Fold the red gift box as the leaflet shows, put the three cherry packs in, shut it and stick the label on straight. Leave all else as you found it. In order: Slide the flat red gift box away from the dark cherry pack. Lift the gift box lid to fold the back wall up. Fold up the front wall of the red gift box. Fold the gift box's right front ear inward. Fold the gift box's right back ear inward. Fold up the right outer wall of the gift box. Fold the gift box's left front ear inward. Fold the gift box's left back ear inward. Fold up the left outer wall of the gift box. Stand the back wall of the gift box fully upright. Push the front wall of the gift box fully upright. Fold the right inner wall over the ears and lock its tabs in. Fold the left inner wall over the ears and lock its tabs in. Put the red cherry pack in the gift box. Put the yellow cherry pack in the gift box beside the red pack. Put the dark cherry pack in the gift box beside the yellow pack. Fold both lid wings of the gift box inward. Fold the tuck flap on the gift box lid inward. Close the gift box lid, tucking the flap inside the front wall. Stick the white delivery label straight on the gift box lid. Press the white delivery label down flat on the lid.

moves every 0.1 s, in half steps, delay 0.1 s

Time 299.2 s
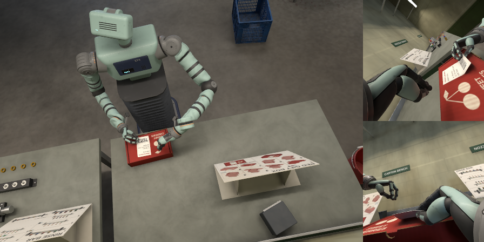C564 R413800363590521462480443420000t512530603i516537604m503543605e335808456 L449786347465591477576542550000t510462601i520462604m503458606e517773429

hold
R500498500 L493498501
R499492498499498498500 L477504501
R500486497496496498500 L460510499
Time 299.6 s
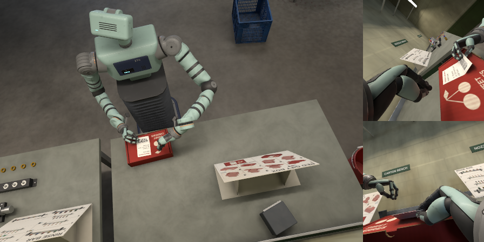C564 R413800363590521462480443420000t511530603i516537604m505543604e334808456 L448787347465591477576542550000t510462601i520462604m503458606e516774428

R502488496496494498500 L448514499
R500492497496492498500 L438514500
R500498500500494500500t504515495 L436516501
R501502502 L438516500i500498501
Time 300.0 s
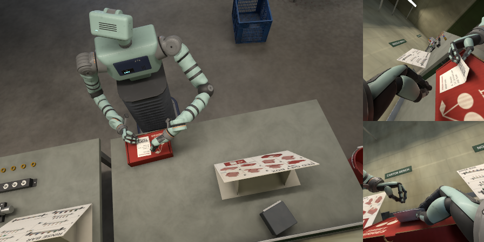C564 R413799362592519466483441421000t512530603i516537604m505541603e331808452 L436791346465591477576542550000t510462601i520461604m503458606e509776424

R500504503504500502500 L443514500
R500506503 L457508501
L478504502
L494500502
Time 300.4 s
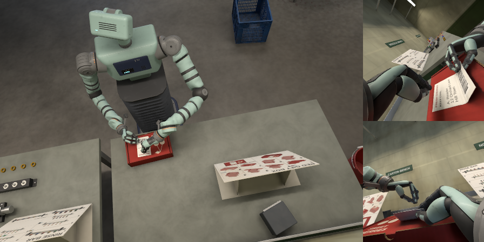C564 R413800363592521467484443419000t512531604i516537604m505542604e331807452 L425794346465591477576542550000t510462601i520460605m503458606e503778422

hold
hold
hold
hold
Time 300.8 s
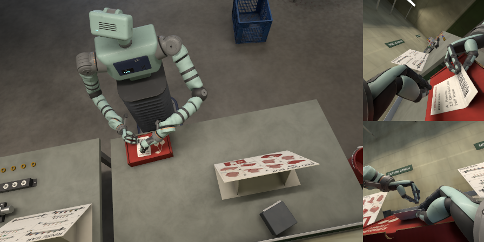C564 R413800363592521467484443419000t512531604i516537604m505542604e331807452 L425794346465591477576542550000t510463601i520460605m503458606e503778422

L500498500
L502498499i500501500
hold
hold
R500496497504504502500
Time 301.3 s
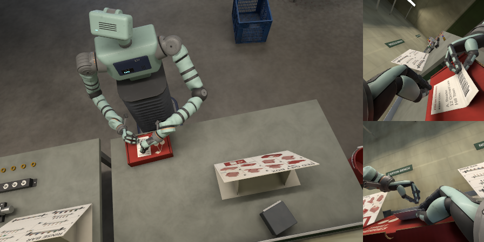C564 R413800363592521467484443419000t512531604i516537604m505542604e331807452 L425794346465591477576542550000t510463601i520461605m503458606e503778422

R500492497507506502500
R500492497508506501500
R499492498506506501500 Li499499500
R497492500503504500500
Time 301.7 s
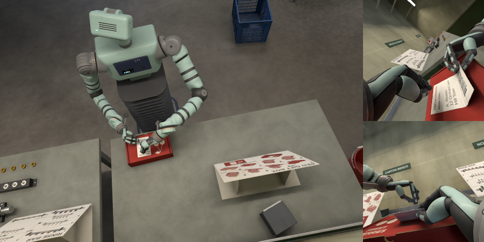C564 R413799362591524465482447417000t512531604i516538604m505542604e333808453 L425794345465591477576542550000t510463601i520461605m503458606e503778422

R498494501
hold
Lt500501500
Rt505515494 L497500503
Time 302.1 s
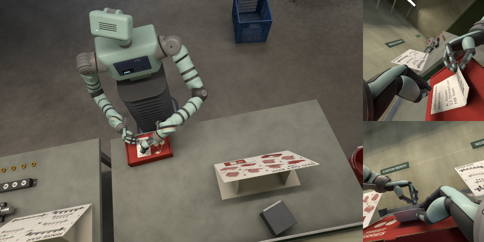C564 R413798362590524464481448417000t512531604i516538604m505541603e333808454 L425794345465591477576542550000t510463602i518462604m503458606e503778422

L491512505i501499500
L487526506i501498501
L485528504m500501499
L490524503
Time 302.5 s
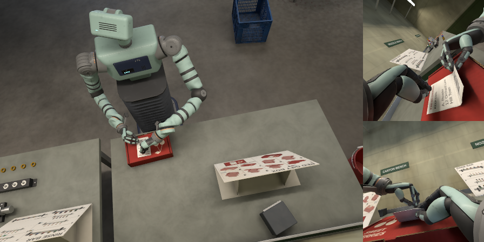C564 R413798362590524464481448417000t513531603i516538604m505541603e333808454 L423799346465591477576542550000t510464601i519461605m503458606e501781423

L497518503
L498512501t499501500
hold
Lt500497499i499503499m500503499
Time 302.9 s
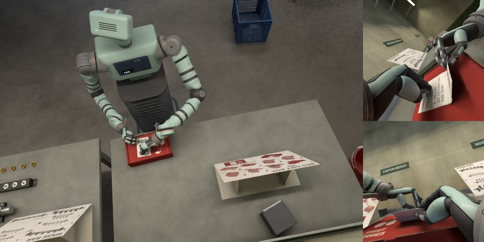C564 R413798362590524464481447417000t513531603i516538604m505541603e333808453 L423801346464590476576543550000t510463601i519460605m503458605e500782423

L500492503t502487495i498509496m501506497
L498482510t504479490i497515492m501509495
L493480529t504480491i497513493m501509495
L491490546i497509495
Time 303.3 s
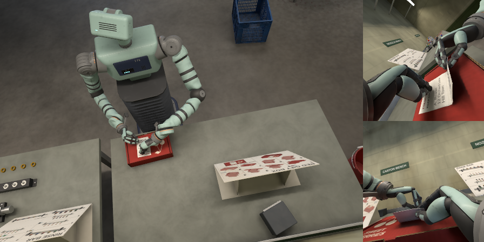C564 R413798361590524464481448417000t513531603i516538604m505541603e333808453 L422799347465591477576542550000t510459600i518465603m502458605e502782424

L494504536i499510495
L497514515t505484492
L498514504i499511494
L500510503t504487494i500509496m503508496e492510506
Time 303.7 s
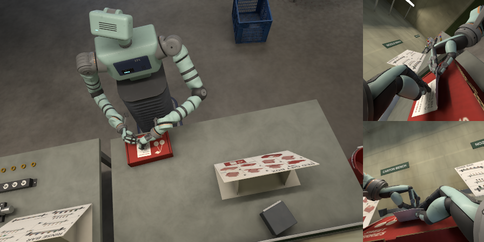C564 R413798362590524464481447417000t513531603i516538604m505541603e333808454 L421801353465591476576542550000t510457600i517465603m501458605e502784427

L500506503t503494497i501504498m502505497
Lt501502501i502498501m502503499
Lt500505501i502496501m501503499
hold
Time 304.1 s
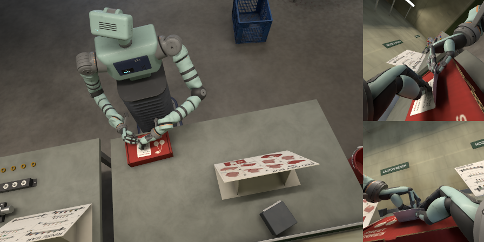C564 R413798362590524464481447417000t513531603i516538604m505541603e333808453 L421801353464590476576543550000t511459601i520464604m503457605e502785428

Li500498501
Lt499503501i501498501
Rt502511496i500491496m500496498
Rt501504499i500497499m500499500 Li501498501
Rt500499500i500501500m500501500 Li501498501
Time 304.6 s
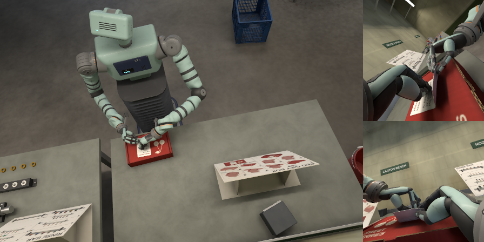C564 R413798362590524464481447417000t513531603i516539604m505541603e333808453 L421802353464590476576543550000t511460601i519462604m503457605e502785428

Rt500499500m500501500 Lm500502500
R500496500t500498500i500502501m500502500 Lt498503500
Rt500498500i500505501m500503500 Li501497501
Rt501494500i500510500m500508500
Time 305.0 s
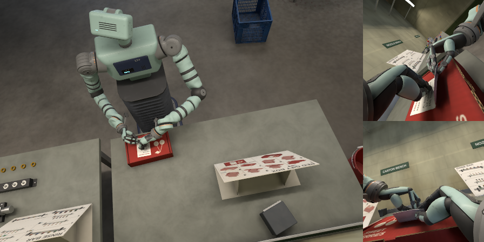C564 R413798362590524464481447417000t513528604i516539604m505543604e333808453 L421801353464590476576543550000t511460601i520462604m503457605e502785428

Rt501492501i500514501m500509501 Lt498503501i502498501
Rt501491501i501512500m499508501 Li502497501
R501498502t501492501m499505501
Rt501493501
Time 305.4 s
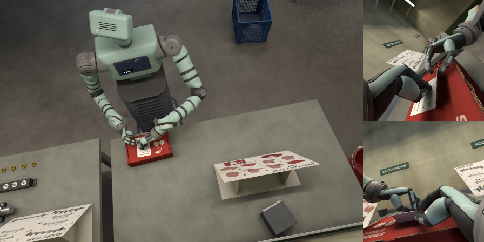C564 R412798361590524464481447417018t512522604i517553605m504553605e333808453 L421801353464590476576543550000t511461601i521461605m503458605e502785428

R501496502t502494501
R501492502 Lt498502500
R500492503
R499494506t500503500 Li499500500
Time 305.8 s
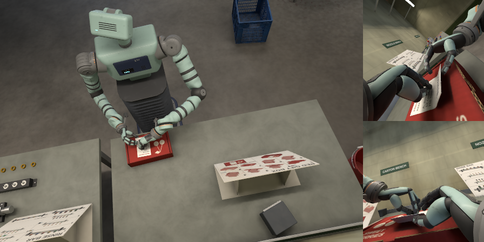C564 R412798362590524464481447417024t513517605i517554605m504554605e333808453 L421801353464590476576543550000t511462601i521459605m503457605e502785428

R498494507t499506500 Li499501500
R498492507t499507499 Li498501500
R498494507t500505500
R498494507t500503500
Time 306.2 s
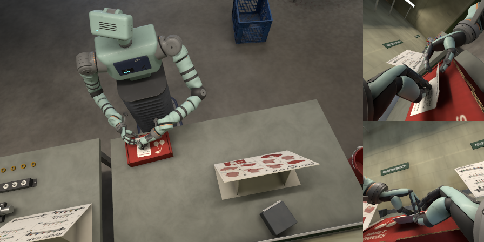C564 R412797363590524464481447417018t513523604i517554605m504554605e332808454 L421801353464590476576543550000t510462601i520459605m503457605e502785428

hold
Li499501499
hold
R501498502 Li500501499m501502499
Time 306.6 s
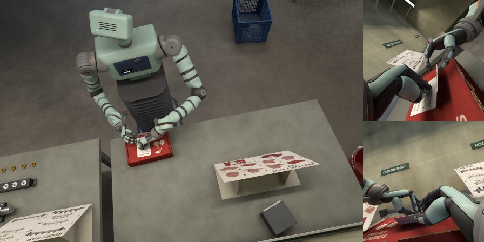C564 R412796363590524464481447417016t513525605i517554605m504554605e332808455 L421801353464590476576543550000t510463601i519460605m503457605e502785428

Li500501500
R498496507
R496494511
R496490517 Lt500497500i499504499m500504499
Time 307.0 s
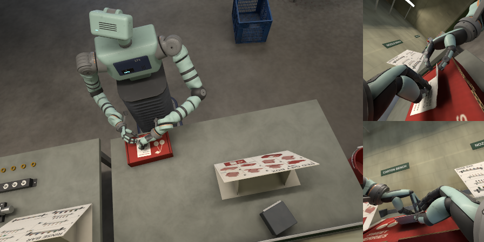C564 R412796364590524464481448417016t513525605i517554605m504554605e332807456 L421802353464590476576543550000t510463601i519460605m504457605e502785428

R492484522 Lt502487496i498510496m500507497
R475474520 Lt503479491i497516492m501510495
R456460516500498500500 Lt504480491i496512494
R435454509500492500500 Li497509495
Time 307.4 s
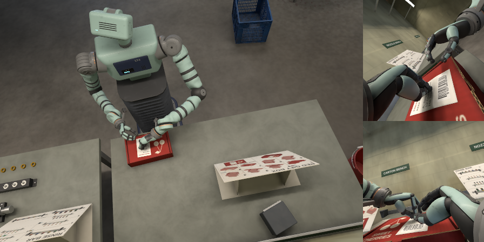C564 R408792368590524464481448417016t513525605i517554605m504554605e325805459 L421801353464590476576543550000t511459601i518465603m505457605e502785428

R420452504500486500500 L498504501i498510494
R413454501500482500500 L498492504i499511494
R413456499499480498500 L498476507t505482491
R423460498499482498500 L497464515
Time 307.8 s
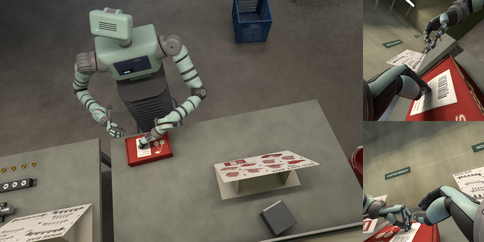C564 R390782369594525475491448415016t513525605i517554605m504554605e299789452 L421801354465591477576542550000t510458601i517465603m507455607e502784427

R438466500499484498500 L497466528t505486492i500509495m497511494
R464478501 L496476537t504494496i501504498m496508496
L496486539t503502500i502498501m496505498
R501498502500500500500 L496492527t503505501i502495502m498503499
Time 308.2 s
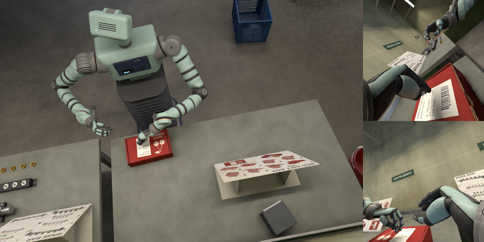C564 R379777369596524483498448415016t513525605i517554605m504554605e289777450 L420795361465591476576542550000t510460601i519465603m503456606e505784429

Lt502504501
R501498502
hold
Li501497501m500502499
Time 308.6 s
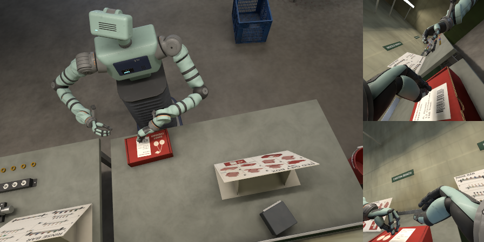C564 R379777369596524484498448415016t513525605i517554605m504554605e289777449 L419794362465591477576542550000t510462601i519463604m503457606e505784429

hold
Lt501503500i502497501
R503498503 L501498504
hold
R503496503
Lt501502501
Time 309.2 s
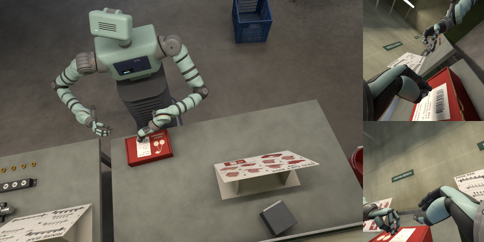C564 R379777369596524483498448415016t513525605i517554605m504554605e290777450 L419794362465591477576542550000t510463600i519464603m503457606e505785430

hold
L503506500i502496502m501502499
L505520493
L504528492
L502526496m500502499
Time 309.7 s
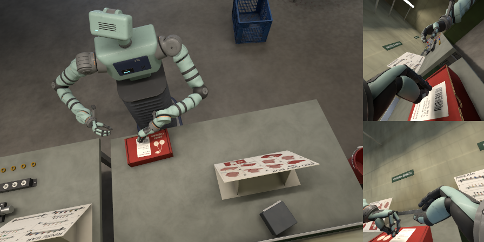C564 R379777369596524483498448415016t513525605i517554605m504554605e290777450 L420798361465591477576542550000t511463601i521461605m504458606e504786430

L502520499
L501514502
L501508504i499500500m500502499
hold
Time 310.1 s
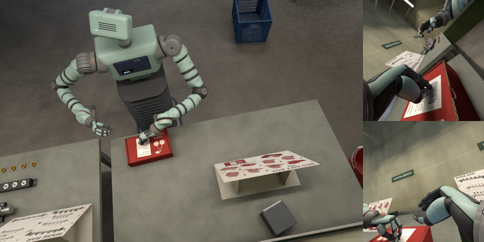C564 R379777369596524483498448415016t513525605i517554605m504554605e290777450 L420802360465590476576543550000t511464601i521459605m504458606e504787431

L501498504i499501500
L499488506
L497482518t499500501
L495486538
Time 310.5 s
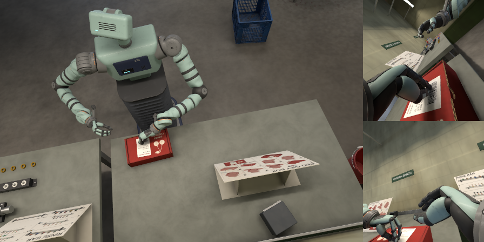C564 R379777369596524484498448415016t513525605i517554605m504554605e290778449 L419800362465591477576542550000t511464601i520460605m504458606e504787432

L495498541
L496508527i500501500
L499514511
L500510503i499501500
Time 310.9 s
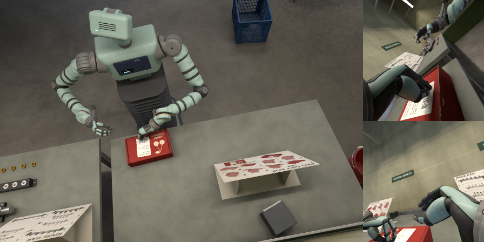C564 R379777369596524483498448415016t513525605i517554605m504554605e290777449 L418802367465591477576542550000t511464602i520460605m504458606e505789435

L501504502
L501504502t501491497i498507497m500504498
Lt503482492i498513494m501508496
Lt504479490i497514493m501509495
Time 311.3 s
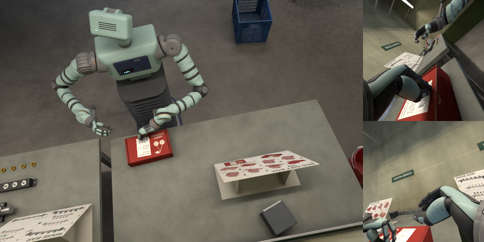C564 R379777369596524483498448415016t513525605i517554605m504554605e290777449 L418802367465590476576543550000t510462602i519463604m504458606e505789435

Lt504480490
Li500512493
hold
Rt500494500i500506500m500506500 L498496501t505485493i500508496m497509495
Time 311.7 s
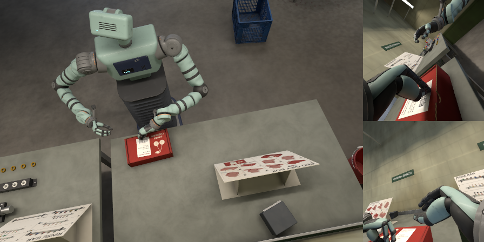C564 R380777369596524483498448415016t513525605i517554605m504554605e290778449 L419802367465590476576543550000t509460601i517465603m508456606e505789436

Rt500489500i500511500m500512500 L498480501t504502500i501491501m496497498
Rt500486500i500514500m500514500 L500472500501504494500t503523503i502473503m497482500e500488482
L499480498496512483500t503531503i502469503m498480500
L499490498494518474500i502476502m499485500
